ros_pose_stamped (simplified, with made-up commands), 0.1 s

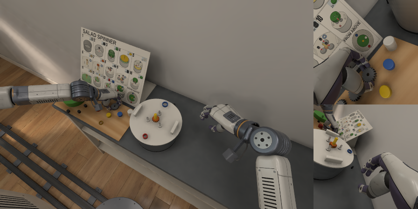R 580 -207 198, 17 30 -94, 47 81 35, 27, tips 15 26 124, 24 68 126, 6 68 125, -9 40 66, -21 39 60. L 546 251 23, 0 0 -100, -94 34 0, 35, tips 15 -21 124, 24 -71 126, 6 -70 125, -10 -40 66, -22 -39 60. Base. Camera 241 -194 753, 47 29 -83, 49 -87 -2
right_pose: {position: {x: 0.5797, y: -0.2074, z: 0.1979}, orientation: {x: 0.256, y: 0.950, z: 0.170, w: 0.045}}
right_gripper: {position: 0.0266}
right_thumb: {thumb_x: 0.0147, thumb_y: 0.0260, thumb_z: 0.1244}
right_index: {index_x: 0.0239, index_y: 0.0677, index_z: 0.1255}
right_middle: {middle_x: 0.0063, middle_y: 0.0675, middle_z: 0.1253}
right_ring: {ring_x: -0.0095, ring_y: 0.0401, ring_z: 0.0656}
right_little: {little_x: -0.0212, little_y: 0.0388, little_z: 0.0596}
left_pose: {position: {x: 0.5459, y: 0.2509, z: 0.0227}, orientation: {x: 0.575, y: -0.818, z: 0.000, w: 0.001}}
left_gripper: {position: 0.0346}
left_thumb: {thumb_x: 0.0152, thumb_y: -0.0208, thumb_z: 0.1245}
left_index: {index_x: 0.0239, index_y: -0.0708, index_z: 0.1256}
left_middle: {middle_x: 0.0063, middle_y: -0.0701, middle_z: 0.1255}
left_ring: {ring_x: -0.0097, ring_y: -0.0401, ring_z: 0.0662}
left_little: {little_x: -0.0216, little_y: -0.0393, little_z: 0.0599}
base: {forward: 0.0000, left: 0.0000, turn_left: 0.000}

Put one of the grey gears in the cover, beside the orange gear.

right_pose: {position: {x: 0.5798, y: -0.2072, z: 0.1978}, orientation: {x: 0.256, y: 0.951, z: 0.169, w: 0.045}}
right_gripper: {position: 0.0263}
right_thumb: {thumb_x: 0.0149, thumb_y: 0.0254, thumb_z: 0.1244}
right_index: {index_x: 0.0239, index_y: 0.0679, index_z: 0.1256}
right_middle: {middle_x: 0.0063, middle_y: 0.0679, middle_z: 0.1256}
right_ring: {ring_x: -0.0095, ring_y: 0.0402, ring_z: 0.0657}
right_little: {little_x: -0.0210, little_y: 0.0388, little_z: 0.0596}
left_pose: {position: {x: 0.5453, y: 0.2513, z: 0.0214}, orientation: {x: 0.575, y: -0.818, z: -0.002, w: 0.002}}
left_gripper: {position: 0.0202}
left_thumb: {thumb_x: 0.0152, thumb_y: -0.0195, thumb_z: 0.1244}
left_index: {index_x: 0.0239, index_y: -0.0648, index_z: 0.1256}
left_middle: {middle_x: 0.0063, middle_y: -0.0711, middle_z: 0.1255}
left_ring: {ring_x: -0.0098, ring_y: -0.0405, ring_z: 0.0660}
left_little: {little_x: -0.0214, little_y: -0.0389, little_z: 0.0596}
base: {forward: 0.0000, left: -0.0001, turn_left: 0.000}
